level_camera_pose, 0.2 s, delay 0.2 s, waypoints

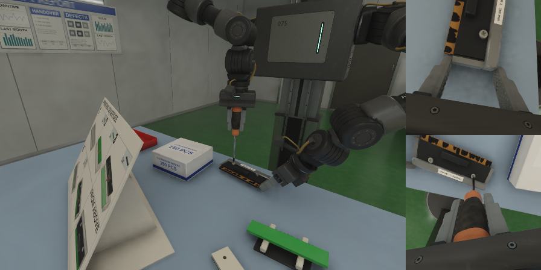R 111 226 658, 0 100 0, -98 0 21, 29. L 212 374 549, -42 79 45, 73 0 68, 58. Base. Camera 392, 0 36 93, 100 0 0
R528556415500600500402500521029 L553594387458579545573500568058 B500500500

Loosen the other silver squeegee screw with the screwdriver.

R528556415500600500427500569000 L553594387458579545573501568048
